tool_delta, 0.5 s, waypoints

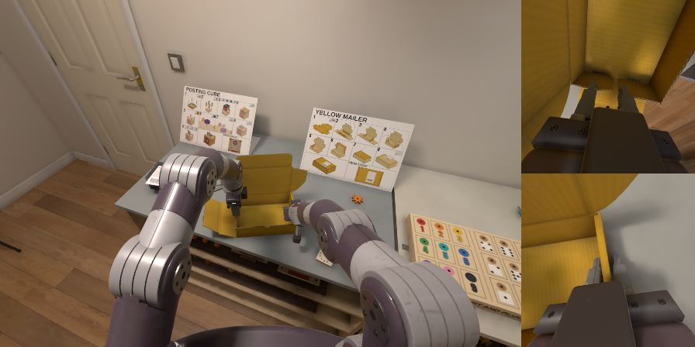R 134 748 560, 3 78 63, 99 -9 7, 20. L -93 701 544, 0 99 12, 6 12 -99, 38. Base. Camera 775, 0 69 72, 100 0 0

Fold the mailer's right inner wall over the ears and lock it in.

R501502500500502500494 L499497464498499498497 B500500500
